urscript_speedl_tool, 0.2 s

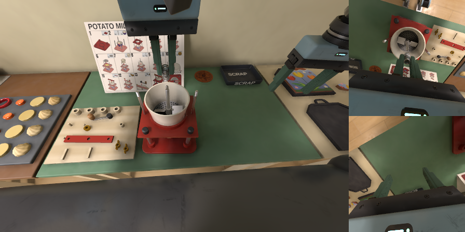R 326 228 248, 1 100 0, -99 1 11, 81. L -20 158 235, 1 100 -1, -100 1 -7, 16. Base. Head -4 56. Camera 451, 0 83 55, 100 0 0

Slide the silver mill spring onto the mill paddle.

speedl(in_tool([0.000, 0.000, 0.000, 0.00, 0.00, 0.00]), a=5) # right
rq_move(67) # right
speedl(in_tool([0.014, 0.001, 0.011, 0.00, 0.00, 0.00]), a=5) # left
rq_move(255) # left
set_base([0.000, 0.000, 0.00])
set_head([0.00, 0.00])
